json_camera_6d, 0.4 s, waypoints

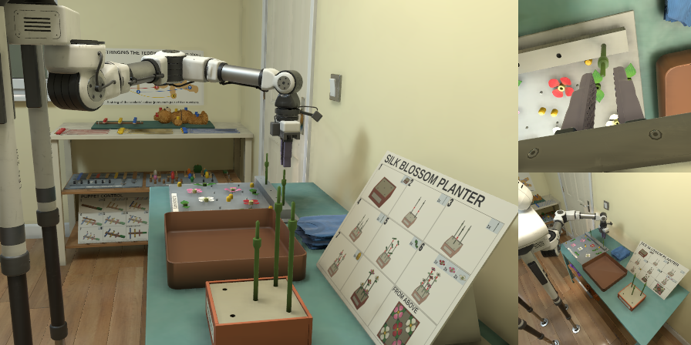R 76 -30 1425, -2 97 24, 20 23 -95, 20. Base. Camera 466, 2 -97 -23
{"arm": {"position": [0.076, -0.030, 1.425], "rotation": [0.979, -0.028, 0.202, 0.203, 0.235, -0.950], "gripper": 0.020}, "base": [0.000, 0.000, 0.000]}

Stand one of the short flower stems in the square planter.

{"arm": {"position": [0.074, 0.006, 1.435], "rotation": [0.980, -0.014, 0.199, 0.197, 0.228, -0.954], "gripper": 0.020}, "base": [0.000, 0.000, 0.000]}
